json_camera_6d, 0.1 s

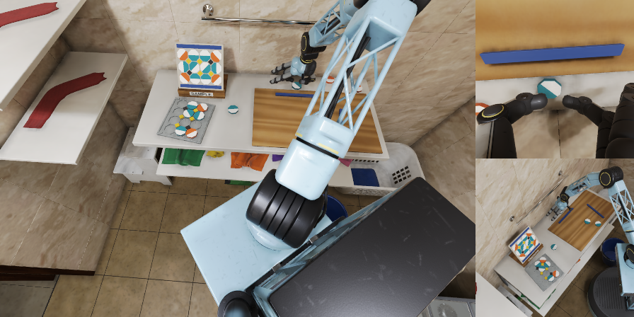R 305 -401 1155, 0 23 97, -98 -17 4, 25, tips 0 -25 158, 30 124 158, 0 23 160, -30 125 157. Camera 854, 0 -48 -88
{"arm": {"position": [0.305, -0.401, 1.155], "rotation": [-0.180, 0.957, -0.227, -0.984, -0.175, 0.044], "gripper": 0.025, "thumb": [0.000, -0.025, 0.158], "index": [0.030, 0.124, 0.158], "middle": [0.000, 0.023, 0.160], "ring": [-0.030, 0.125, 0.157]}}

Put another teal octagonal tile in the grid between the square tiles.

{"arm": {"position": [0.308, -0.403, 1.154], "rotation": [-0.155, 0.961, -0.230, -0.988, -0.152, 0.031], "gripper": 0.045, "thumb": [0.000, -0.037, 0.159], "index": [0.030, 0.125, 0.157], "middle": [0.000, 0.034, 0.160], "ring": [-0.030, 0.125, 0.156]}}
